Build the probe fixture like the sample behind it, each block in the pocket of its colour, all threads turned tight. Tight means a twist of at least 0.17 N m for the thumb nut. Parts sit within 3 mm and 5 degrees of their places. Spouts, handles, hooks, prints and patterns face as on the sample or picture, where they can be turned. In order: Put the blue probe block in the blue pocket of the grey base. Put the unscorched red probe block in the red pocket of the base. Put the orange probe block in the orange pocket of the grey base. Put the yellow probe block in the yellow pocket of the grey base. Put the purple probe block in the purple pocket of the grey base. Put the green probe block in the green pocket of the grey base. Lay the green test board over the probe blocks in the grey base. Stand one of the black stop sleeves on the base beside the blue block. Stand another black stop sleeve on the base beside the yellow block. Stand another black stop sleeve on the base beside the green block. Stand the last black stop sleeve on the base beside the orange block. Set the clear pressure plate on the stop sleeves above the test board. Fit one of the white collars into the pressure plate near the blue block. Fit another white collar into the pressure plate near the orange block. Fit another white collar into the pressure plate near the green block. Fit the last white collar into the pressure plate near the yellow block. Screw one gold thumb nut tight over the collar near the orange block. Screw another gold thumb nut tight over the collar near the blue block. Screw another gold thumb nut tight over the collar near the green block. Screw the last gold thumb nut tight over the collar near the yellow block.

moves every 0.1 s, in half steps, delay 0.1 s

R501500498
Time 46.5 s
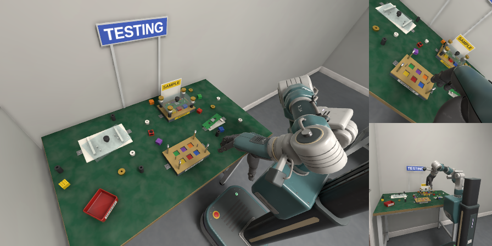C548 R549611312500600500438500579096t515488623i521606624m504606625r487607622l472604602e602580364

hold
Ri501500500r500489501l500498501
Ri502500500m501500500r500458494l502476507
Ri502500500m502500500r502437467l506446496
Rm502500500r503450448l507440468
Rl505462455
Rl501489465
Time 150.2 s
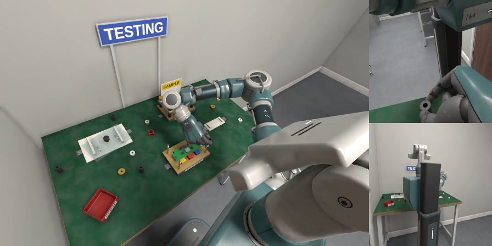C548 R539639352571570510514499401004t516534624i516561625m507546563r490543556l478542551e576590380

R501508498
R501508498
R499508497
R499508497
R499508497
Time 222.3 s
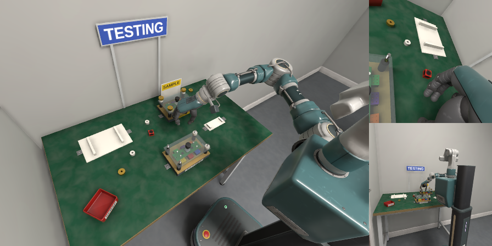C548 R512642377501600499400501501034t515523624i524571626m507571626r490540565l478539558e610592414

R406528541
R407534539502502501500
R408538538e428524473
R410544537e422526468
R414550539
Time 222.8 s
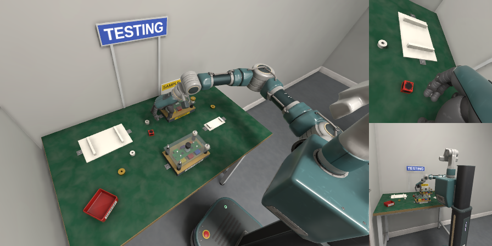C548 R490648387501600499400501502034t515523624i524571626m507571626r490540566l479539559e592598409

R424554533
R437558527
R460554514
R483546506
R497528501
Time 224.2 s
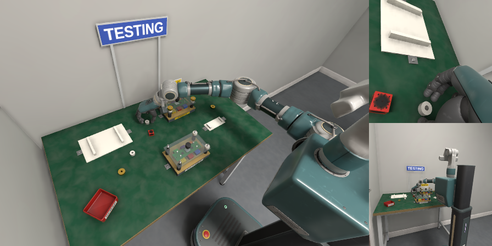C548 R470666396500600500400500502034t515523624i524571626m507571626r490540566l479539559e576609399

R501506498t500504500i500494499m500494499
R501510498501500498500
R501510498t500504500i500495500m500494500
Rt500504500i500496500m500495500
Ri500496500m500495500
Rt500504500i500495500m500495500
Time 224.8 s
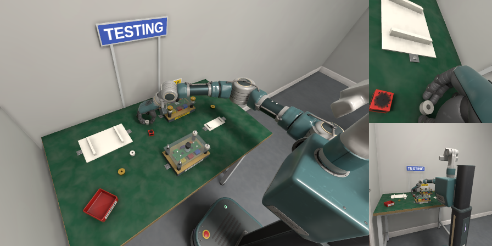C548 R470668396501600500400501502024t515526624i524565625m507565625r490540566l479539559e576610399

Rt500505500i500496500m500495500
Rt500501500i500496500m499500500
Ri500495500
Rt500504499i500499500m500498499
Rt501511498i499498499m500494499r500500499l500500499
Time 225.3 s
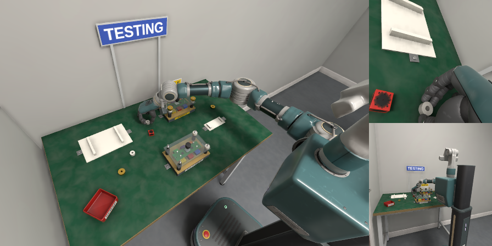C548 R470668396501600500400501502017t515528625i524559626m506561626r490540566l479539559e576610399

R502498497t502517495i499495497m500492497r500500497l500500498
R503484495t502520494i499493497m499491496l501500497
R503466490i499492497r500500497
R514444476m499490496r500500497l501501498e512464511
R523432458r500500497l500500498
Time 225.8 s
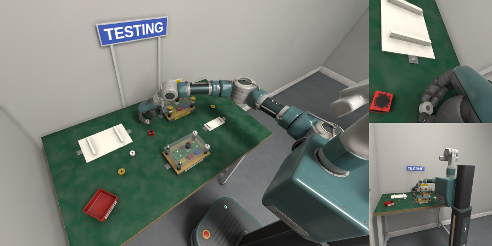C548 R470665396501600500400501502014t515531624i524559625m506560626r490540563l479539556e576608400

R534428439r500500497l500500498
R541434427
R547444416r500501497l500501498
R551450414e522460510
R552456412e515462506
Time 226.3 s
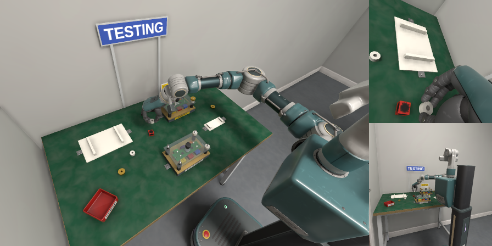C548 R479649381501600501400501502014t515531624i524558625m506560626r490540559l479540553e583598404

R553464410r499501498l500501499e514464503
R552472408
R554478409
R548484415r500502499l500501499
R541498427
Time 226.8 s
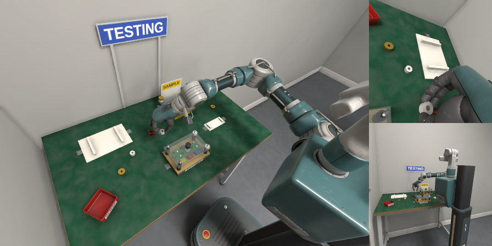C548 R492640359501600501400501502014t515531624i524558625m506560626r490541556l478541552e586589405

R527514451
R515524474
R506520490
R501508494
hold
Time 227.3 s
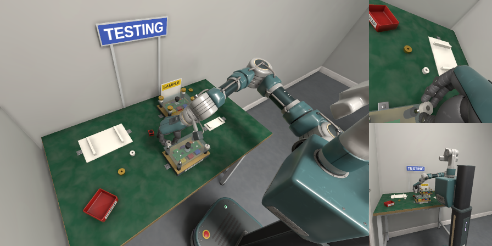C548 R499643349501600501400501502014t515531624i524558625m506560626r490543556l478542551e584590404

hold
hold
R498500499
R497502498501500503500t501517495m500490495e500498500
R497504498e500498500
R498506499
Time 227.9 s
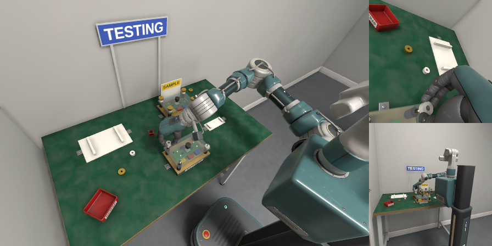C548 R498643349501600500400501502014t515531624i524558625m506559626r490543556l478542551e584589404

R498506499
R499508497
R499508497
R502508497
R501506498
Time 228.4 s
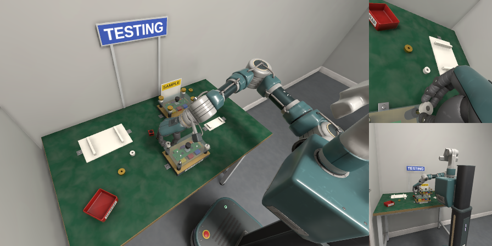C548 R498645349500600501400500502014t515530624i524558625m506559625r490543556l478542551e584590404

R499508497
R499510497
R499510497
R501510498
R501510498
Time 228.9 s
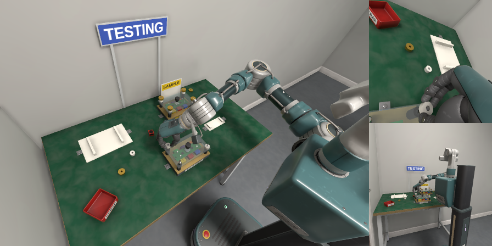C548 R498647349500600501400500502014t515530624i524558625m506559625r490543556l478542551e584592404

R502510497
R499510497
R499510497
R499510497
R501508498
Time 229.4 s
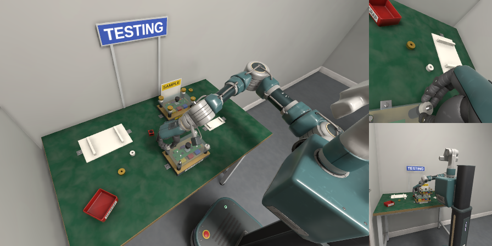C548 R498650349500600501400500502014t515530624i524558625m506559625r490543556l478542551e584593404

hold
hold
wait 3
R499500497t500513496i499495498m500492496
R499500497500498500500t500505499i499498500m500497499
Rt500499500i500501500m500501500
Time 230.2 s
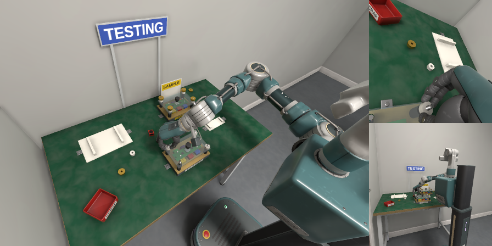C548 R498651349500600501400500502014t515530624i524558625m506559625r490543556l478542551e584594404

Rt500499500i500501500
Rt500498500i500502500m500502500
Rt500498500i500502500m500502500
R501498498t500495500i500506500m500507500r500499501l500499501
R502494497t500491500i500509500m500509500r500499502l500500503
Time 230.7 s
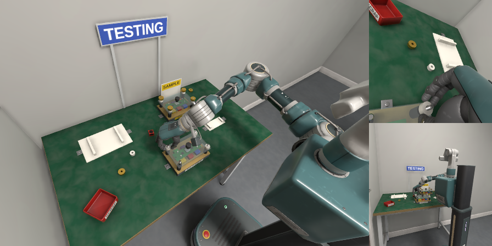C548 R498651349500600500400500501018t515528625i524561625m506562626r490543556l478542551e584594404

R500474496i500508500r500498506l500499503
R497456496t500498500r500499504l501498506
R483450497t500502500i500502500r500497504l501499503e493470492
R467460498r500498503l500500503
R439482498r500499503l500500502
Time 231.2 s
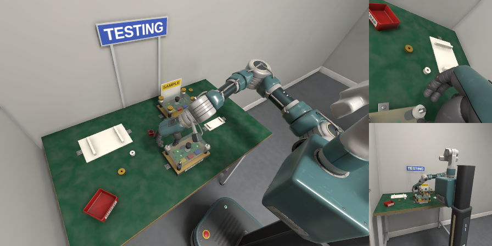C548 R498645349500600500400500501035t515521625i524570625m506571626r490541561l478540556e584590404

R418506500
R406530500500502500500r500501502
R404544499500502500500
R409556499l501499501
R415564500r500500501e442540449
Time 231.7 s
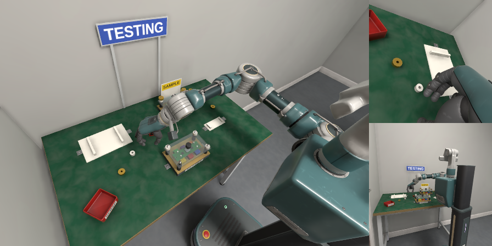C548 R477646349501600500400501502034t515522625i524571625m506571626r490540565l478540558e571593395

R427570500
R441568499502502501500
R466564499e477566471
R484550500e493568484
R497530501
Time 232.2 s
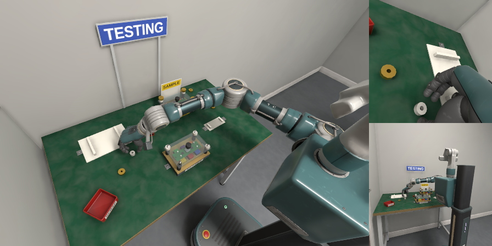C548 R460662349501600501400501502034t515523625i524571625m506571626r490540566l479539559e559604384

hold
hold
hold
hold
R503504499t500506500i500496500m500494500
R503510499
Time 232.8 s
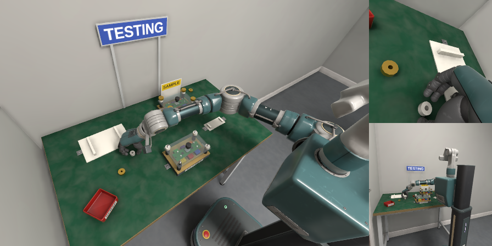C548 R460666349501600501400501503033t515523625i524571625m506571626r490540566l479539559e559610383

R503510499t500505500i500496501m500494500
Rt500505499i500496500m500494499
Rt500505500i500494500m500494500
Ri500493500m500494500
Rt500498500i499493500m500500499
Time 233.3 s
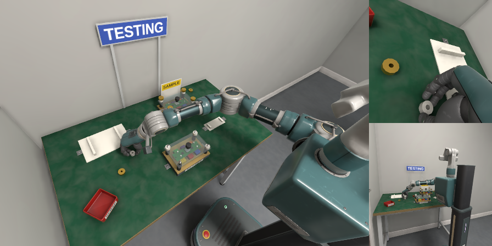C548 R460668350501600501400501503019t515530624i524565626m506562626r490540566l479539559e559611383

Ri499493499m500501499
Rt500506499i499497499m500496499
Rt501515496i499495498m500493498r500501498l500500498
Rt502521494i499493497m500491497r500500497
R501500498i499492497m499491496r500500497l501500497
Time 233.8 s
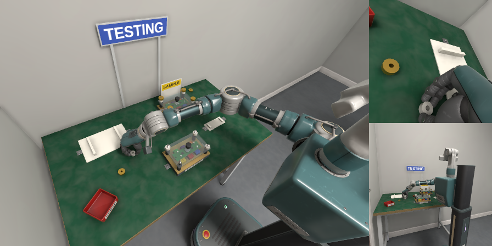C548 R460668350501600501400501503014t515531624i524560626m506560625r490540565l479539558e559611383

R504484497500504500500t501518494r500500497
R507466495500506500500r500500497l501501497
R524444490500510500500r500500497
R542434482500512500500
R562430475500514500500m500490496r500500497l500500498e525454533
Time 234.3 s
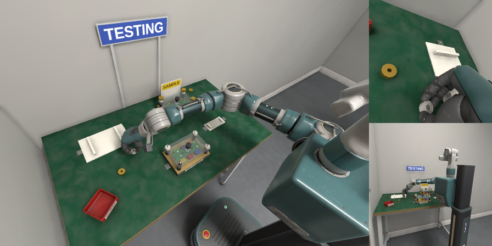C548 R463660348501600501400501508012t516532624i524559625m505560625r490540560l479540554e560608385

R576434471500514500500e530452533
R586442470500514500500
R590448466499514497500t500516495r499501498l500501498
R594458463499514497500
R595464462501514498500
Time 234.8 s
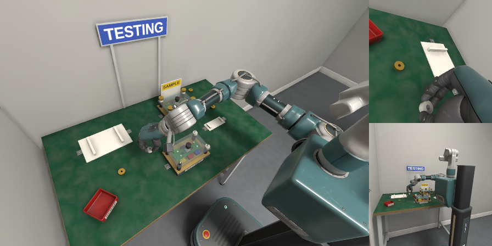C548 R483645341500600500402500520012t516532624i524559625m506560626r490540557l479541552e568597393

R597472463501514498500r500502499l500501499e520470513
R597476463499514497500e520468513
R589488465499512497500
R574498470501512498500
R548514479501512498500
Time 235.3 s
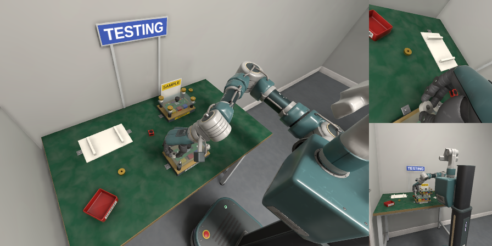C548 R506639333500600500405500531012t516532624i524559625m506560626r490542556l478542551e573590396

R526524487499510497500
R511522492
hold
hold
hold
hold
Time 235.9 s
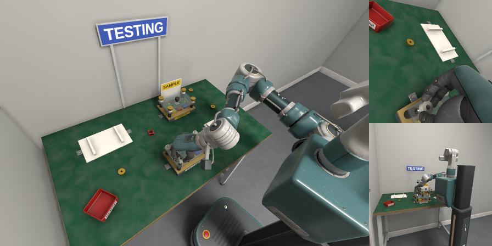C548 R511643331501600500407501536013t516532624i524559625m506560626r490542556l478542551e572591396

hold
Rt499516495m500489495r500501500
R498500499
hold
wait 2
R500502496503500504500
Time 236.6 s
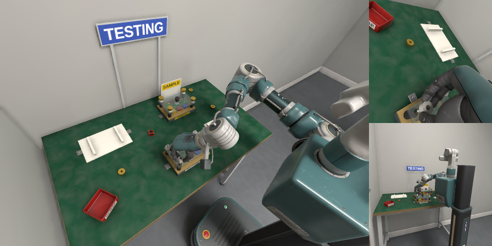C548 R511643331501600500407501536013t515532624i524559625m506560625r490543556l478542551e572592396

R500506496504500509500
R501508494504500509500
R500508496
R499508497
R499508497
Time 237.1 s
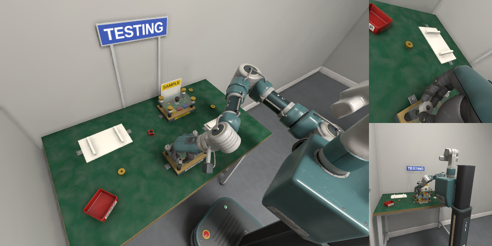C548 R511645331496600502407496537013t515532624i524559625m506560625r490543556l478542551e572592396

R501508498
R499498497
hold
hold
hold
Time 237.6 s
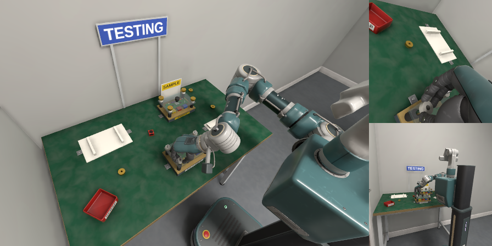C548 R511645331497600502407496537013t515532624i524559625m506559625r490543556l478542551e572593396

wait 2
R500498496501500503500
R502494497502500508500
R502492497505500512500
R501496498
R500504496
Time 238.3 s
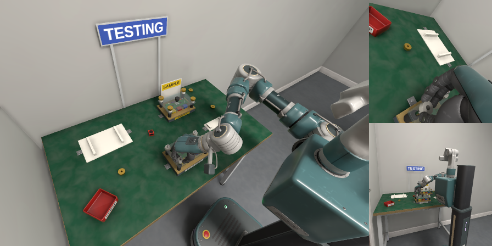C548 R511644331492600504407491536013t515532624i524559625m506559625r490543556l478542551e572592396

R499508497
R499508497
R501510498
R501500498
R501498498
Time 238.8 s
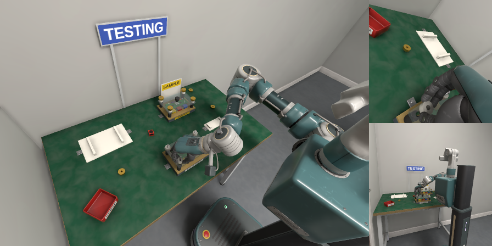C548 R511645331491599504407490536013t515532624i524559625m506559625r490543556l478542551e571593396

Ri498494498m500489494
hold
hold
hold
R499498497503500502500
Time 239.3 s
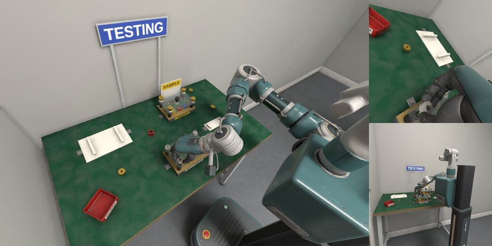C548 R511644331491599504407490536013t515532624i524559625m506560625r490543556l478542551e572593396

R502496497511500504500
R501496494516500504500
R499500493511500504500
R498504495
R500504496
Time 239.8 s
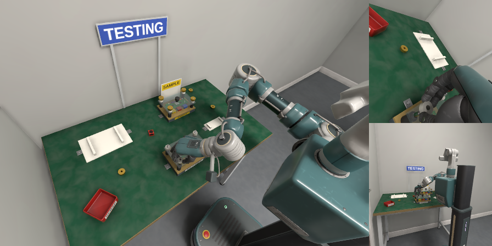C548 R510644330488599512408484535013t515532624i524559625m506560625r490543556l478542551e569591393

hold
R505502496
hold
R504502500
R501502503
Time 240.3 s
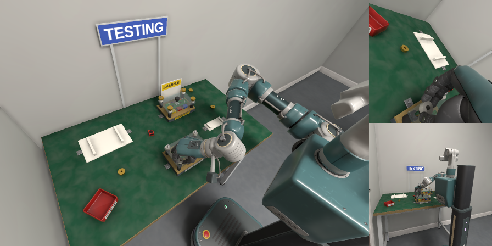C548 R511645330488599512408484535013t515532624i524559625m506560625r490543556l478542551e569591393

hold
R497500501
hold
R497500498
R499502497
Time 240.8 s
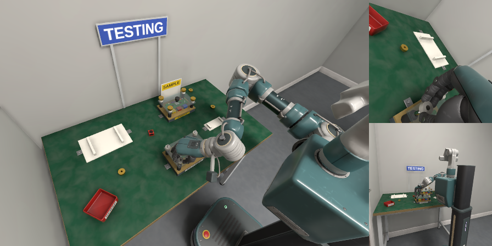C548 R511645331488599512408484535013t515531624i524559625m506559625r490543556l478542551e569592394

R500504496
R500508496
R499510497
R499510497
R499510497
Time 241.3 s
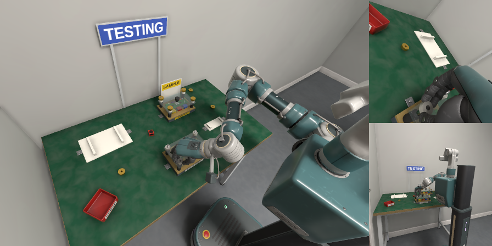C548 R511647331488599512408484535013t515531624i524559625m506559625r490543556l478542551e569593393

R499510497
R499510497
R499512497t501517494m499488494
R499512497
R499500497
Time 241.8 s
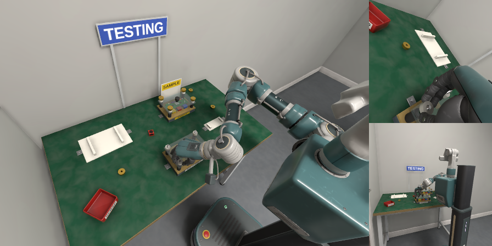C548 R511648331488598512408484535013t515532624i524559625m506559625r490543556l478542551e569594393

hold
hold
hold
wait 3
R502500497
hold
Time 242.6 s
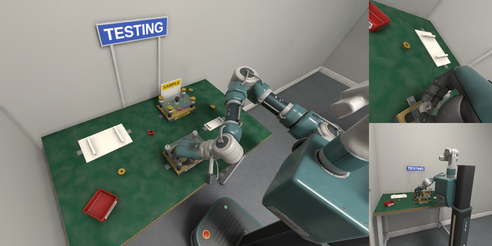C548 R511648331488599512408484535013t515531624i524559625m505559624r490543556l478542551e569594393

R501500498
R500500500
R498500499
R497502496
hold
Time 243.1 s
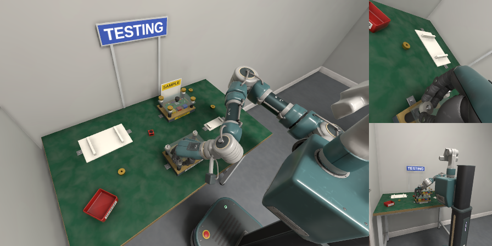C548 R511648331488599512408484535013t515531624i524559625m505559624r490543556l478542551e569594394

R498500495
R499500497
hold
hold
hold
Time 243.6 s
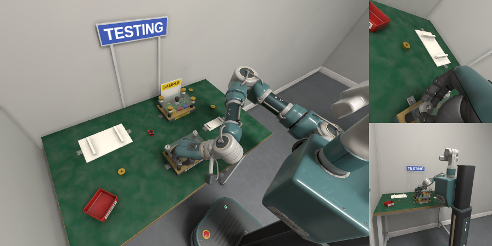C548 R511648331488599512408484535013t515531624i524559625m505559624r490543556l478542551e569594393

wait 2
R500502496
R502502497
R504502497
R501502498
R498502499
R497502496
